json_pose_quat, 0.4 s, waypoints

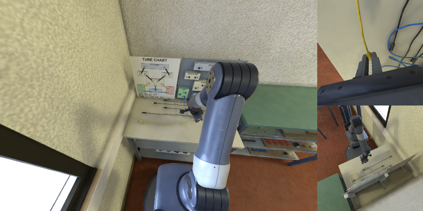R 483 -69 829, 10 -34 -94, 95 30 0, 11. Camera 19 162 1486, 66 7 -75, 11 -99 0
{"arm": {"position": [0.483, -0.069, 0.829], "rotation": [0.142, 0.582, 0.794, -0.107], "gripper": 0.011}}

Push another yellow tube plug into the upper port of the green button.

{"arm": {"position": [0.552, -0.053, 0.871], "rotation": [0.176, 0.353, 0.916, -0.067], "gripper": 0.000}}
